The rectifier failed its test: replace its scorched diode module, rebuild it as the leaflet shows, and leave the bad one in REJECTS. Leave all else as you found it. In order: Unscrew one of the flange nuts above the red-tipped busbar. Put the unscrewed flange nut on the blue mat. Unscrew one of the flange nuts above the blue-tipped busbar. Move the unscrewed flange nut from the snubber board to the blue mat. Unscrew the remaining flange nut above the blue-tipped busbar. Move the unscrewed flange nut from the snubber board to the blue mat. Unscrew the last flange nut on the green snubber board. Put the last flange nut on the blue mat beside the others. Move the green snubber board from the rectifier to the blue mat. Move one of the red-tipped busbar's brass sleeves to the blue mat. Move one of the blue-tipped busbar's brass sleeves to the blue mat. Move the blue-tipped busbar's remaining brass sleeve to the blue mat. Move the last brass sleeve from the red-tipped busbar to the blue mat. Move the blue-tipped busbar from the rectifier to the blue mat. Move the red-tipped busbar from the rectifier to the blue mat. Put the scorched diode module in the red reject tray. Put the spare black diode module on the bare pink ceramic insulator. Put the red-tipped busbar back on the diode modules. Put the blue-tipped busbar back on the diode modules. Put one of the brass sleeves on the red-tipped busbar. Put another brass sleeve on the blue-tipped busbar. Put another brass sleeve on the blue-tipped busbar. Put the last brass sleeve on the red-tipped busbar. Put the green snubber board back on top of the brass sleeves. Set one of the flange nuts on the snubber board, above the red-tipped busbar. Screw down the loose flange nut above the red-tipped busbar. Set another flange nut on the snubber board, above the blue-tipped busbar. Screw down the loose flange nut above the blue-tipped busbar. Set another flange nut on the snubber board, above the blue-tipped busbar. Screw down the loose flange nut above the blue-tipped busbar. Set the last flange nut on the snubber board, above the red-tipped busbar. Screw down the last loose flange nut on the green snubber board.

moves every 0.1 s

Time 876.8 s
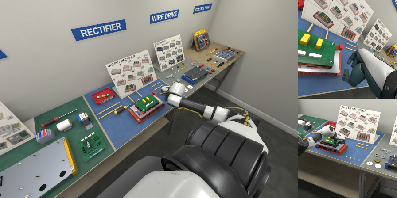C547 R532651396497600508473492596008t517530607i518563608m506543574r491540565l478539559e592593307 E460548

R550504536501514499500
R549505535501514499500
R546512533501513500500
R541521528501512500500
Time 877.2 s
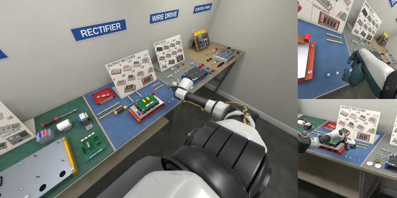C547 R553655411499600509492491599008t517530607i518563608m506543574r491540565l478539559e589593310 E460548

R525531516500507499500
R509537506500503499500
R499530500
R496518498
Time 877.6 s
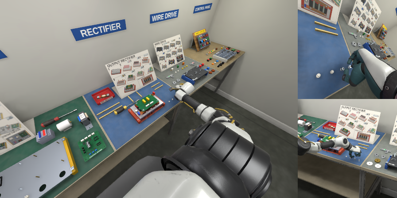C547 R561668416499600508499492600008t518530607i518563608m506543574r491540565l478539559e579604310 E460548

R497506498
hold
R499499499
hold
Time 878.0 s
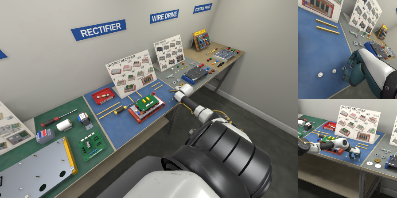C547 R560670416500600509499491600008t518530607i518563608m506543574r491540565l478539559e577606310 E460548

hold
R499501498500504500500
R500503497500507500500
R500506498500506500500
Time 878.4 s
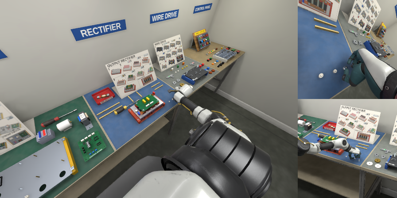C547 R560671416500600509504491600008t518530607i518563608m506543574r491540565l478539559e576607310 E460548

R499506499
R498504499
hold
R500498499
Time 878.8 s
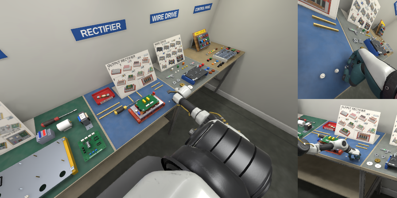C547 R560674416500600509506491599008t518530607i518563608m506543574r491540565l478539559e574609309 E460548

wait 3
R500497499
R500497498
hold
hold
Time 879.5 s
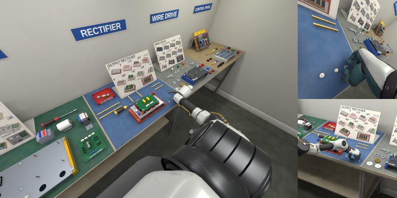C547 R560673415500600509506491599008t518530607i518563608m506543574r491540565l478539559e575608309 E460548

hold
Rt500505500i500495500
hold
Ri501495500
Ri501495500
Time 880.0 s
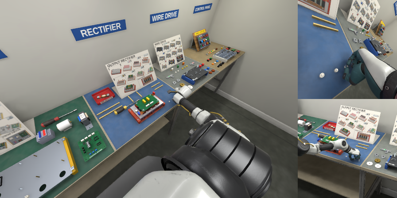C547 R560673415500600509506491599002t517535607i518559608m506543574r491540565l478539559e575608309 E460548

Rt500497500i500499500
Rt500499498i500498498m500500499
Rt500501498i500497498m500500497r500501498l501500498
Rt501505498i501495498r500500497
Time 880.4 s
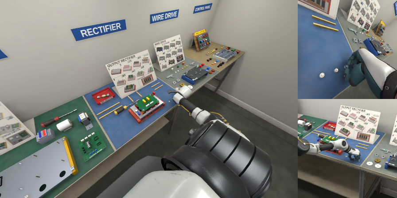C547 R560673415500600509506491599002t517534606i518557607m506544573r491540565l478539559e574608309 E460548

R500495499i501495498m500500497l501501497
R500490499t501505498i501494497m500500497r500500497
R498484499500498500500t500506498i501493497m500500497r500500497l500500498
R496479498500496500500m500500497l500500498
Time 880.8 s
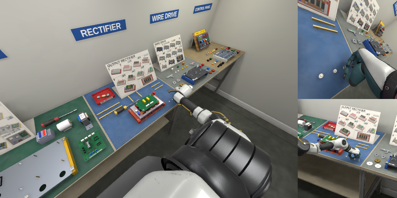C547 R560670415500600509505491599001t518534606i518556608m506544569r491540561l479540555e577607309 E460548

R489478496500488500500m500500497r499500497l500500498
R480481494500476500500
R475485493500468500500t501506497m500500497r500501498l500501498
R473486492500465500500
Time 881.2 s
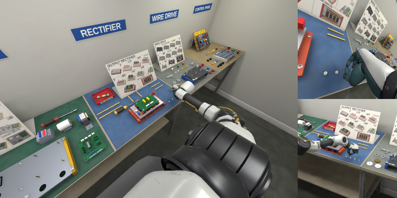C547 R553663414498600509476491597000t517534606i518556608m506544566r490540558l479540553e584599310 E460548

R472486492500464500500
R471486492500464500500m500501498r500501498l500501498
R470485492499464500500
R468483488499463501500
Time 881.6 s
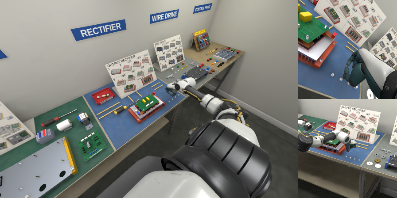C547 R542659410495600506432492573001t517534606i518556609m506545563r490541556l478542551e584593316 E460548

R463479481500462501500r499502499
R460476471500463501500
R459473464500467501500
R461472459499473500500
